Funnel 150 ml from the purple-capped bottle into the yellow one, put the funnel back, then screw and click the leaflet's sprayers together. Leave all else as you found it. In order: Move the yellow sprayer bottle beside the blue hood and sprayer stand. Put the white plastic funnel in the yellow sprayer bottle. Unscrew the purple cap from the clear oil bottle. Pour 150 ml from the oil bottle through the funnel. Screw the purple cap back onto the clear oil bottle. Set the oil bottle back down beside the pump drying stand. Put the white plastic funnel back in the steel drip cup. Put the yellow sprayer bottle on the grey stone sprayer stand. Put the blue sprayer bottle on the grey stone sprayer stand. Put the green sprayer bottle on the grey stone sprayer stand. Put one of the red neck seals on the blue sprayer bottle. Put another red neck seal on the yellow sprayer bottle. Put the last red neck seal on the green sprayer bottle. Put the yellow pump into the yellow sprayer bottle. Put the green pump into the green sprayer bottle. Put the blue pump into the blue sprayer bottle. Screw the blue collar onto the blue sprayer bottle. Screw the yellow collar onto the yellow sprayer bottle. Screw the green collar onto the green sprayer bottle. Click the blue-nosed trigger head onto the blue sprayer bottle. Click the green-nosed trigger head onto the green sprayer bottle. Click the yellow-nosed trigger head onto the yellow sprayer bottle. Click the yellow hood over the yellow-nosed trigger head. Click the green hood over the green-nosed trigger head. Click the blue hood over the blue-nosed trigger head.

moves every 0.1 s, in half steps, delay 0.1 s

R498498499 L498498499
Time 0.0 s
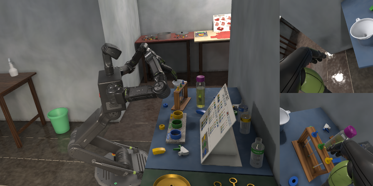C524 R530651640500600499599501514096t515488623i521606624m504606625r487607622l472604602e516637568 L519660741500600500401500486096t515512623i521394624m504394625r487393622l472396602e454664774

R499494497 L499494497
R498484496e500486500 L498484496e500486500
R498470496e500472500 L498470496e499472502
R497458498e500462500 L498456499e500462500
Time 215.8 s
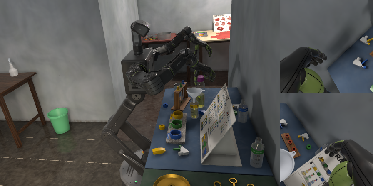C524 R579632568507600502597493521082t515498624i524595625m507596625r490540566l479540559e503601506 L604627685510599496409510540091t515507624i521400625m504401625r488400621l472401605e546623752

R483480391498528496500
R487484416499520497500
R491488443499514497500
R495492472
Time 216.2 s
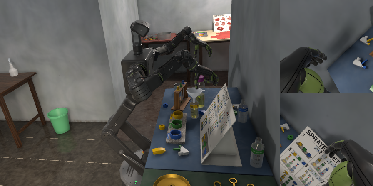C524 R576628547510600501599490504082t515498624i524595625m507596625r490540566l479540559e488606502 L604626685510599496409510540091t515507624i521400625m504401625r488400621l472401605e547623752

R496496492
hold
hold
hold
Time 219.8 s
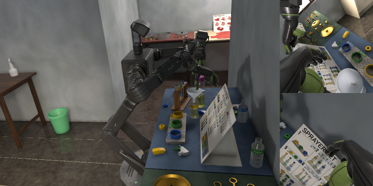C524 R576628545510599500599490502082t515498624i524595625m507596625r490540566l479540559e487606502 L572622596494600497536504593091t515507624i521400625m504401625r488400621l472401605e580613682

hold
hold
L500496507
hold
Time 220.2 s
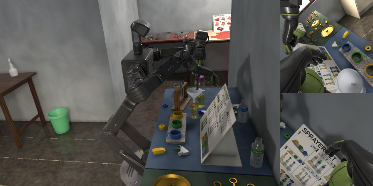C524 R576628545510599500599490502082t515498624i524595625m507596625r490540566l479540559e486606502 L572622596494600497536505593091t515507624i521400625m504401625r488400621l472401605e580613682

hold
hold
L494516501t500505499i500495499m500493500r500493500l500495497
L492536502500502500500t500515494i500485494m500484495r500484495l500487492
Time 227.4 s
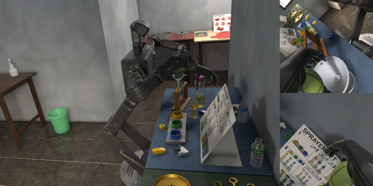C524 R576627545510599500599490502082t515498624i524595625m507596625r490540566l479540559e487606502 L558667703500600499539501592090t514510624i521404625m504406625r487411621l472409609e512605766

hold
L499498497
Lt501485503
hold
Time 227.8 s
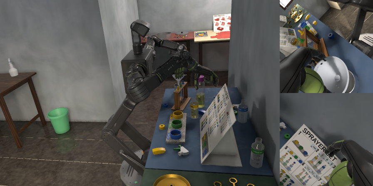C524 R576628545510599500599490502082t515498624i524595625m507596625r490540566l479540559e487606502 L559668703500600499539501592090t514510624i521404625m504406625r487411621l472409609e513606766

hold
L498504499506500499500
L499510497510498500500
L499520497511498502500
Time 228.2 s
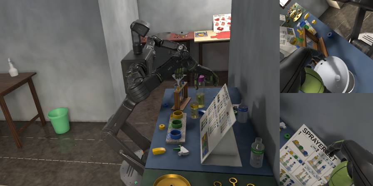C524 R576627545510599500599490502082t515498624i524595625m507596625r490540566l479540559e487606502 L559668703500600502538498592090t515510624i521404625m504406625r487411621l472409609e513606766

L499530497509500501500
L498540499
L498544499
L497540501
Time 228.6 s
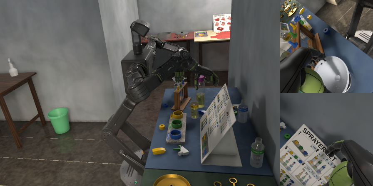C524 R576628545510599500599490502082t515498624i524595625m507596625r490540566l479540559e487606502 L559676702499600507538494592090t515510624i521404625m504406625r487411621l472409609e516609766

L497532501
L500520500
L500514500
hold
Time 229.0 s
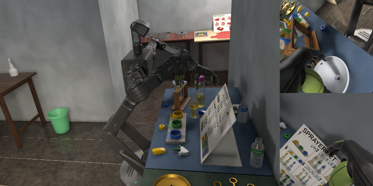C524 R576628545510599500599490502082t515498624i524595625m507596625r490540566l479540559e487606502 L559682702499600507538494592090t515510624i521404625m504406625r487411621l472409609e517611765

hold
hold
hold
hold
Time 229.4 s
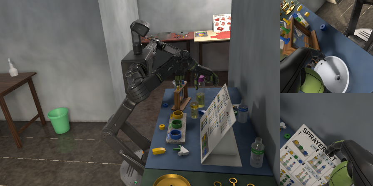C524 R576628545510599500599490502082t515498624i524595625m507596625r490540566l479540559e487606502 L559683702499600507538494592090t515510624i521404625m504406625r487411621l472409609e517611765

Rt500514500i500487500m500488500 Lt500493502i500504501m500502501r500501500
Lt500501500i500501500m500501500r500501500
Rt500513500i500487500m500488500 Lt500502500i500498500m500498500r500498500l500498499
Rt500505500i500498500m500492500 Lt500503499i500496500m500495499r500495500l500496498
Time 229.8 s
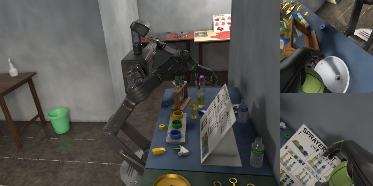C524 R576628545510599500599490502059t515510624i524584625m507585625r490540566l479540559e487606502 L559683702499600507538494592092t515512623i521404625m504406626r487411621l472409609e517611765

Rt500509500i499495500m500495500r500500499 Lt500506497i500488497m500484498r500483500l500488495
Rt500503500i500495500m500496500r500499500 L498500499t500514491i500481492m500481494r500479497l500482490
Rt500503500m500496500r500499500 Lt500511494i500486494m500486495r500482496
Rt501507499i500496500m500495499r500500499 Lt500503498i500494497r500489495l500492494
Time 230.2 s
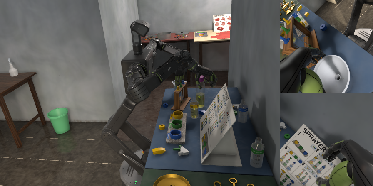C524 R576628545510599500599490502046t515517624i524577625m507578625r490540566l479540559e487606502 L559683702499600507538494592096t515522618i521388620m504388622r487392620l472394601e517612765

Rt502523495i499490498m499489497r500501498l500500498 Lt502498501l499495497
Rt500505500i500497500m500497500r500501500l500499500 Lt501498501
Rt499493501i500502500m500503501r500500501 Lt501500500
Ri501505501 Lt502500500
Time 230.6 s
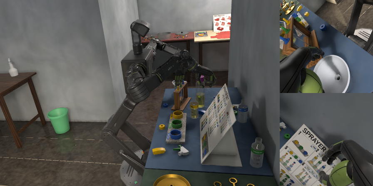C524 R576628545510599500599490502027t516529623i523571625m506571624r490540565l479539558e487606502 L559683702499600507538494592096t516522618i521385619m504385620r487384616l472387596e518612765

Rm500503501l500500501 Lt499499500
hold
R498502506499498502500 L500490500
R496508519499490502500 L500476500
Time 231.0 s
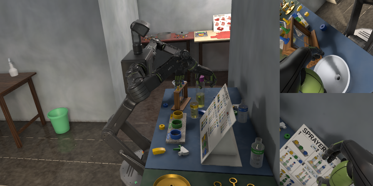C524 R576628545510599500599490502041t515519624i524575625m506575625r490540566l479539560e487606502 L559683702499600507538494592096t516521618i521385619m504385620r487384616l472387596e518612765

R495520543499478502500 L504460498500494500500
R491534569498464503500 L513444495498484499500
R489546590498454506500 L528436490497472498500
R488552603498446506500 L543434483495458497500
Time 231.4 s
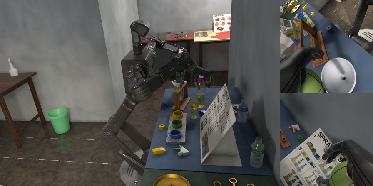C524 R574633557507600500597493523041t515519624i524575625m506575625r490540566l478539560e489606502 L561673701500600506530494595096t515521618i521385619m504385620r487384616l472387596e516609766

R489556609498444506500e552500509 L554434479495448497500
R486558612498442506500e565494518 L559434477495442497500
R487554607498444506500e573502521 L561434479492440497500
R488550599498448506500e577508526 L560432476491438496500
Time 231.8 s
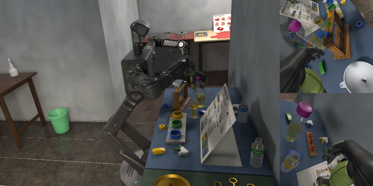C524 R571646580502600500580498561041t515519624i524575625m506575625r490540566l479539560e501606505 L573659697500600503491497600096t515521618i521385619m504385620r487384616l471387596e515608766

R491540581499460504500 L560432476493438495500
R493528553501474503500 L559434475493440495500
R494512527500484500500 L559430475493438495500
R497504508500494500500 L557432474493438495500
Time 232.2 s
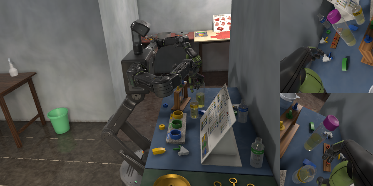C524 R569654595499600500561501579041t515519624i524575625m506575625r490540566l479539560e515608510 L586645692503600498448503585096t515521618i521385619m504385620r487384616l471387596e520613765

L555434472495440494500
L555436472495442494500
R497498498 L550442476495448497500
L537454482497458498500
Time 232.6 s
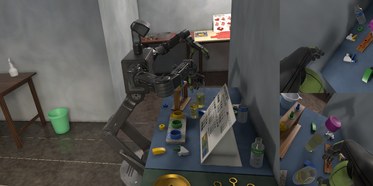C524 R569654596499600499560501580041t515519624i524575625m506575625r490540566l479539560e516608511 L599631687508600496417509555096t515521618i521385619m504385620r487384616l471387596e537624758

L521470488499474497500
L506486495501490498500
L498496499500498500500
hold
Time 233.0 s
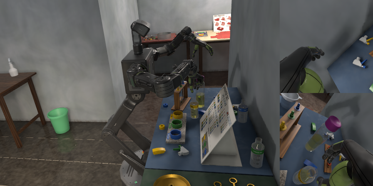C524 R569654596499600500560501580041t515519624i524575625m506575625r490540566l479539560e516608511 L604626685509599496409510540096t515521618i521385619m504385620r487384616l471387596e548625751

hold
hold
hold
R498498499
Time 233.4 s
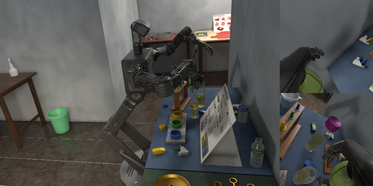C524 R569654596499600500560501580041t515519624i524575625m506575625r490540566l479539560e516608511 L604627685509599496409510540096t515521618i521385619m504385620r487384616l471387596e548625751

R498498499
hold
hold
R497510498
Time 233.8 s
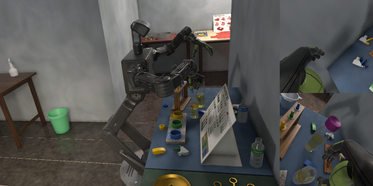C524 R569654596499600500560501580041t515519624i524575625m506575625r490540566l479539560e516608511 L604627685509599496409510540096t515521618i521385619m504385620r487384616l471387596e548625751

R497522498
R496538499
R496550499
R496550499501498498500
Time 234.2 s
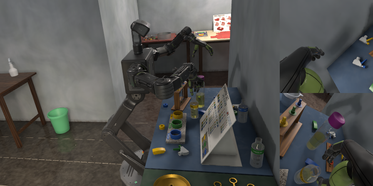C524 R569660596499600500560501580041t515519624i524575625m506575625r490540566l479539560e516610510 L604627685509599496409510540096t515521618i521385619m504385620r487384616l471387596e548625751

R496546499
R497534501
R498520499
R498508499
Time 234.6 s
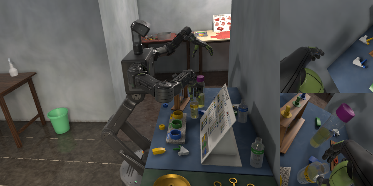C524 R569669596499600500559500581041t515519624i524575625m506575625r490540566l479539560e516615510 L604627685509599496409510540096t515521618i521385619m504385620r487384616l471387596e548625751

hold
hold
hold
Rt500512500i500488500m500488500
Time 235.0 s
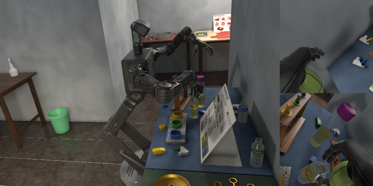C524 R569670596499600500559500581041t515519624i524575625m506575625r490540566l479539560e516616510 L604627685509599496409510540096t515521618i521385619m504385620r487384616l471387596e548625751

hold
Rt500511500i500488500m500488500
Rt500503500
Rt501504498i499498499m500498498
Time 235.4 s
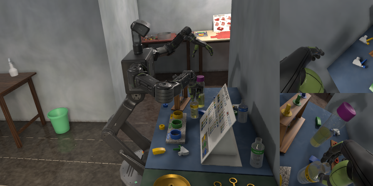C524 R569670596499600500559500581021t515527625i525564626m506564626r490540566l479539560e516616510 L604627685509599496409510540096t515521618i521385619m504385620r487384616l471387596e548625751

Rt502516495i498494497m500494496r500500497l501501498
Rt503526490i498489495m499489494
Rt503527491i498487496m499488495r500500497l501500497
Rm499487495r500500497l500500497
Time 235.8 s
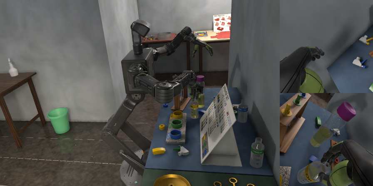C524 R569670596499600500559500581019t515530623i524563625m506563625r490540563l479540558e516616510 L604627685509599496409510540096t515521618i521385619m504385620r487384616l471387596e548625751

Rt502525491i497486496r500500497
R497494501r500500497l500500498
R498492499r500500497l501501498
R498478499
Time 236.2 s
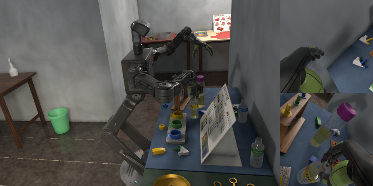C524 R569670596499600500559500581018t515530624i524564626m505563625r490540560l479540555e516616510 L604627685509599496409510540096t515521618i521385619m504385620r487384616l471387596e548625751

R496460499500498500500i498485495r500501498l500501498e497480498
R490440500500490500500e497468501
R483424500500478500500 Le499498502
R471416500500464500500r499501498l500501498
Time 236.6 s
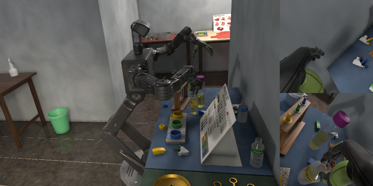C524 R568661595499600500555501584018t515530624i524564626m505563625r490541558l479541553e515612510 L604627685509599496409510540096t515521618i521385619m504385620r487384616l471387596e548625751

R457420499500452500500
R445440499502444501500
R435462499502440501500t502525491m501488495r500502499
R431488499499440502500
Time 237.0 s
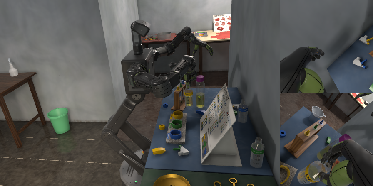C524 R558646595500600500521500598018t515530624i524563625m505563625r490542556l478542551e513607509 L604627685509599496409510540096t515521618i521385619m504385620r487384616l471387596e547625751

R432512497499442502500
R441530498500442500500
R452538499502446501500
R466536501501458503500e514516505
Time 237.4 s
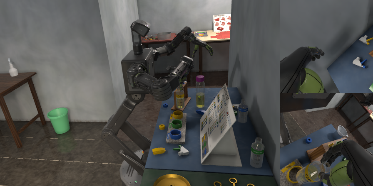C524 R545649595500600500478500597018t515530624i524563625m507563625r490543555l478542551e513611509 L604627685509599496409510540096t515521618i521385619m504385620r487384616l471387596e547625751

R478526500499472502500
R487514501500484500500
R493504500500494500500
hold
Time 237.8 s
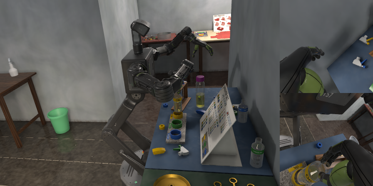C524 R541655595499600501460499592018t515530624i524563625m507563625r490543555l478542551e515614510 L604627685509600496409510540096t515521618i521385619m504385620r487384616l471387596e547624752

hold
hold
R499502497
R499506497503500499500
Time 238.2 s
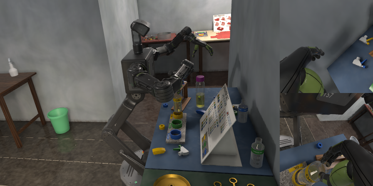C524 R541654595499600500460499592018t515530624i524563625m507563625r490543555l478542551e516614510 L604627685509599496409510540096t515521618i521385619m504385620r487384616l471387596e547624752

R499514497
R499520497503500499500
R499526497
R498530499
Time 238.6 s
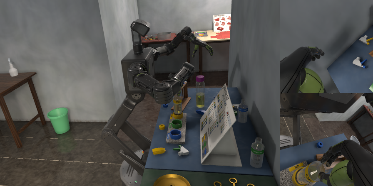C524 R541659594499600502460497592018t515530624i524563625m507563625r490543555l478542551e515616510 L604627685509599496409510540096t515521618i521385619m504385620r487384616l471387596e547624752

R497528501
R497524501
R498516499
R498510499
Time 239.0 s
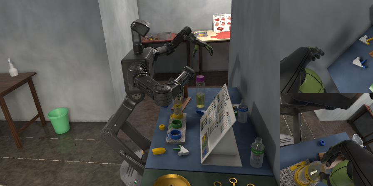C524 R541665594499600502460497592018t515530624i524563625m507563625r490543555l478542551e514619509 L604627685509599496409510540096t515521618i521385619m504385620r487384616l471387596e547624752

R498504499
hold
hold
R498498499
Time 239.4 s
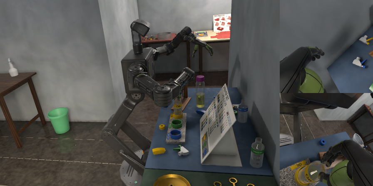C524 R541666594499600502460497592018t515530624i524563625m507563625r490543555l478542551e514620509 L604627685509599496409510540096t515521618i521385619m504385620r487384616l471387596e547624752

hold
hold
hold
hold
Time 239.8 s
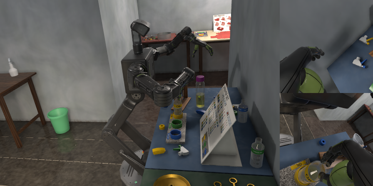C524 R541666594499600502460497592018t515530624i524563625m507563625r490543555l478542551e514620509 L604627685509599496409510540096t515521618i521385619m504385620r487384616l471387596e547624752

hold
R498498499
hold
Rt501518494i498490496m499491496
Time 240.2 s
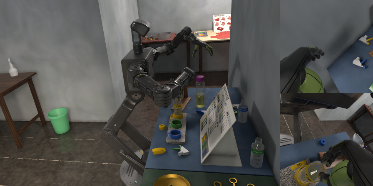C524 R541666594499600502460497592018t515530624i524563625m507563625r490543555l478542551e514620509 L604627685509599496409510540096t515521618i521385619m504385620r487384616l471387596e547624752

Rt500505499i499497499m500497499
Rt500499500i500501500m500501500
Rt500497500i500503500m501503500
Rt500495500i500506500m500506500
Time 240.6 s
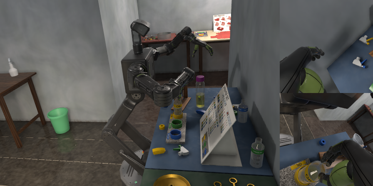C524 R541665594499600502460497592022t515528624i524565626m506565626r490543555l478542551e514619509 L604627685509599496409510540096t515521618i521385619m504385620r487384616l471387596e547624752

Rt500488500i500512500m500512500r500499502l500499501
Rt500491500i499510500r500498506l501498506
Rt500495500i499505500m500505500r500498504l500498504
Rr500499506l501498504
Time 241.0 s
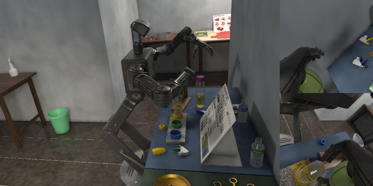C524 R541665594499600502460497592043t515518624i524576625m507576626r490541559l479540554e514619509 L604627685509599496409510540096t515521618i521385619m504385620r487384616l471387596e547624752

Ri500499500r500499505l501499503
hold
R497492501l500500502
R497482501500502500500r500500501
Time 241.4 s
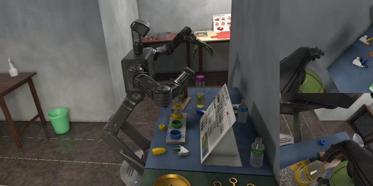C524 R541665594499600502460497592043t515518624i524576625m507576626r490540565l479539558e514619509 L604627685509599496409510540096t515521618i521385619m504385620r487384616l471387596e547624752

R501464498498506499500r500500501l500500501
R507448497496512499500
R515440496492524502500
R525438495486538503500
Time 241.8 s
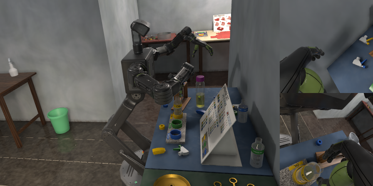C524 R543657594499600500466500594043t515518624i524576625m507576626r490540566l479539559e514616509 L604627685509599496409510540096t515521618i521385619m504385620r487384616l471387596e547624752

R533438494481550504500
R539438493478556504500e517444514
R542438492479556505500e518440517
R542440492479556505500
